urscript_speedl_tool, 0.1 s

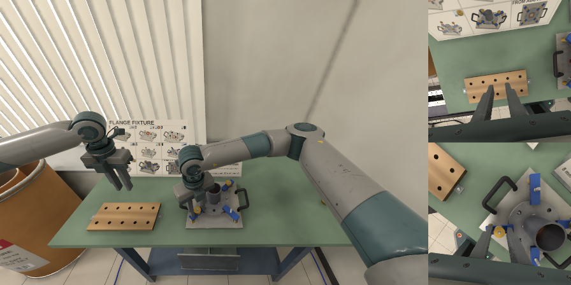R -64 536 297, 0 100 0, 84 0 54, 36. L -340 452 342, 0 100 0, 100 0 0, 29. Base. Head 0 35. Camera 747, 0 58 81, 100 0 0

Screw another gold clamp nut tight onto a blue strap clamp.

speedl(in_tool([0.000, 0.000, 0.000, 0.01, -0.01, -2.07]), a=5) # right
rq_move(193) # right
speedl(in_tool([0.000, 0.000, 0.000, 0.00, 0.00, 0.00]), a=5) # left
rq_move(198) # left
set_base([0.000, 0.000, 0.00])
set_head([0.00, 0.00])
